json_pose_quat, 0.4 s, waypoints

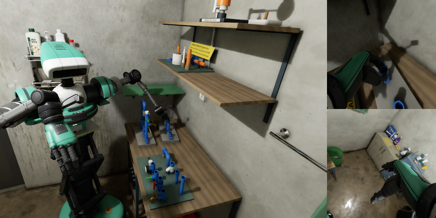R 535 -206 501, 0 0 -100, 100 0 0, 96, tips 15 -12 123, 21 106 124, 4 106 125, -13 107 122, -28 104 102. L 136 765 139, 28 36 -89, 76 -65 -3, 21, tips 16 -27 125, 23 -64 126, 6 -62 126, -10 -43 56, -22 -42 51. Base. Camera 1085 -368 939, -61 68 -42, 72 69 7
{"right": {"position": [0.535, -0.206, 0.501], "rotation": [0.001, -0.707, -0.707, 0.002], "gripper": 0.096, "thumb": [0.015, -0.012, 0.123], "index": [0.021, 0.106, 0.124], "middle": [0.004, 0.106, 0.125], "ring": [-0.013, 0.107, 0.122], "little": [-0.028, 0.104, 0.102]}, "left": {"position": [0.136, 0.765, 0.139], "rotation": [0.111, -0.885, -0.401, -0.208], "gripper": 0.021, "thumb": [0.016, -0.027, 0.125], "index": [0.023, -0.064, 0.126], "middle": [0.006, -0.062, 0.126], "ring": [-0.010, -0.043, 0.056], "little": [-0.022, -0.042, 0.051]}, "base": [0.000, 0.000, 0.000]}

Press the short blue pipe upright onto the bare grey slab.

{"right": {"position": [0.536, -0.206, 0.501]}, "left": {"position": [0.136, 0.765, 0.128], "gripper": 0.006, "thumb": [0.017, -0.049, 0.119], "index": [0.021, -0.051, 0.122], "middle": [0.006, -0.054, 0.122], "ring": [-0.011, -0.042, 0.056], "little": [-0.021, -0.041, 0.051]}}
